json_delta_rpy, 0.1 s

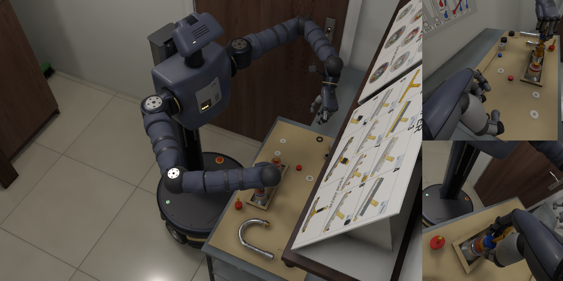R 507 -113 115, 0 0 -100, -77 64 0, 21, tips 16 28 124, 24 64 126, 6 64 125, -10 43 56, -22 42 51. L 457 252 140, -23 -44 -87, -88 47 0, 25, tips 16 -19 106, 16 -75 108, 6 -43 74, -10 -40 66, -21 -39 59. Base. Camera 1143 -833 1556, -49 40 -77, 69 73 -7

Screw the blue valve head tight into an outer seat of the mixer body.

{"right": {"position": {"x": 0.0, "y": 0.1, "z": -1.6}, "rotation": {"roll": -0.2, "pitch": 0.3, "yaw": 0.0}, "grip": 0.07}}
